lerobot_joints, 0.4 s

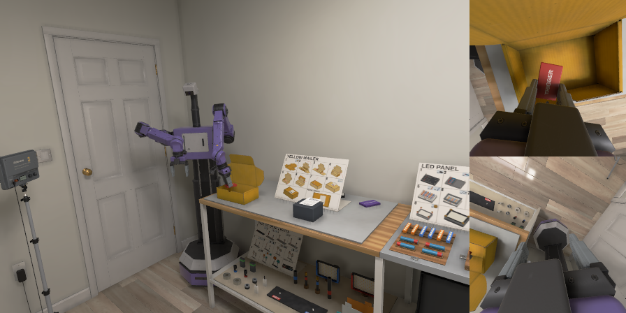R joints 115 18 65 95 -42 -86 93, 476 -21 191, 0 0 -100, 0 -100 0, 84. L joints 140 -2 -1 110 -5 -47 152, 437 289 106, -16 23 -96, 82 57 0, 41. Torso joints 805. Base. Camera 2240 610 655, -97 -14 -20, -13 99 -6
{"right_j1.pos": 114.8, "right_j2.pos": 18.2, "right_j3.pos": 65.3, "right_j4.pos": 95.3, "right_j5.pos": -41.8, "right_j6.pos": -86.5, "right_j7.pos": 93.5, "right_grip.pos": 90, "left_j1.pos": 139.9, "left_j2.pos": -2.2, "left_j3.pos": -0.6, "left_j4.pos": 110.3, "left_j5.pos": -4.6, "left_j6.pos": -46.9, "left_j7.pos": 151.7, "left_grip.pos": 44, "t1.pos": 804.5, "forward.pos": 0.0, "left.pos": 0.0, "turn_left.pos": 0.0}

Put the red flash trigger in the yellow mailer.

{"right_j1.pos": 114.7, "right_j2.pos": 18.2, "right_j3.pos": 65.2, "right_j4.pos": 95.4, "right_j5.pos": -41.9, "right_j6.pos": -86.4, "right_j7.pos": 93.5, "right_grip.pos": 90, "left_j1.pos": 129.6, "left_j2.pos": -3.6, "left_j3.pos": -2.2, "left_j4.pos": 108.1, "left_j5.pos": -7.3, "left_j6.pos": -37.1, "left_j7.pos": 150.4, "left_grip.pos": 29, "t1.pos": 805.2, "forward.pos": 0.0, "left.pos": 0.0, "turn_left.pos": 0.0}
